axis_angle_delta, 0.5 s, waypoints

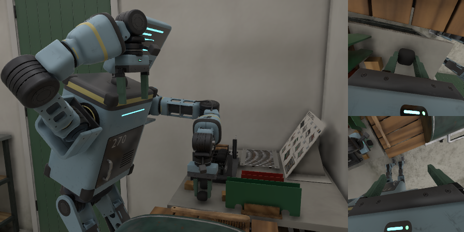R 325 -267 441, 0 0 -100, 0 -100 0, 110. L 445 8 38, 0 0 -100, -100 -10 0, 40. Base. Camera 772 -968 532, -41 90 -18, 91 41 -2

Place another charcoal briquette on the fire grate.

right position: 0.0 0.1 0.0
left position: -3.4 16.4 7.7; rotation: -0.05 -0.03 1.00 1.4; gripper: 3.7
base: 0.0 0.0 0.0
